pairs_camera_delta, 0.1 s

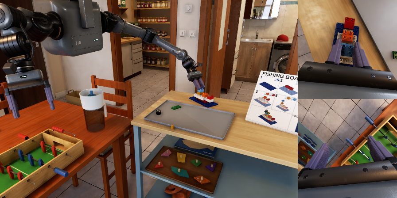R -366 35 679, 20 97 13, -92 23 -32, 94. L 364 -82 1481, 37 86 -35, -88 21 -43, 30. Base. Camera 591, -2 -92 -38

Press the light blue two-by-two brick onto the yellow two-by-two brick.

R: position x=-1 y=+0 z=+0 | L: position x=-4 y=+11 z=+5 rotation rx=+0.8 ry=-0.3 rz=+0.7 grip=-30 | base forward=+0 left=+0 turn_left=+0.0
